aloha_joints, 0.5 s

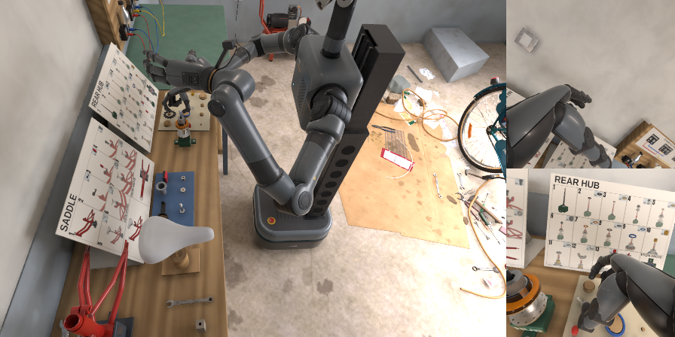R joints 34 53 -48 112 33 -56 84, 618 -105 884, 6 46 -88, 98 -19 -3, 28, tips 17 16 112, 27 77 114, 6 44 74, -13 40 67. L joints 31 58 15 115 -105 57 -96, 548 169 1322, 39 -91 -16, -92 -38 -9, 96, tips 17 13 122, 29 -106 123, 6 -107 125, -18 -107 121. Torso joints 621. Base. Camera 404 876 1754, -9 -60 -79, -100 6 7
[0.548, 1.019, 0.260, 2.004, -1.829, 0.989, -1.675, 1.00, 0.017, 0.013, 0.122, 0.029, -0.106, 0.123, 0.006, -0.107, 0.125, -0.018, -0.107, 0.121, 0.602, 0.918, -0.831, 1.947, 0.582, -0.982, 1.457, 0.29, 0.017, 0.016, 0.112, 0.027, 0.077, 0.114, 0.006, 0.044, 0.074, -0.013, 0.040, 0.067, 0.621, 0.000, 0.000, 0.000]

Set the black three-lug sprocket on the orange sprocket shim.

[0.548, 1.019, 0.260, 2.004, -1.828, 0.989, -1.676, 1.00, 0.017, 0.013, 0.122, 0.029, -0.106, 0.124, 0.006, -0.107, 0.125, -0.018, -0.107, 0.121, 0.762, 0.974, -0.903, 1.666, 1.095, -0.799, 0.768, 0.31, 0.018, 0.014, 0.109, 0.027, 0.078, 0.109, 0.006, 0.044, 0.075, -0.013, 0.040, 0.067, 0.621, 0.000, 0.000, 0.000]
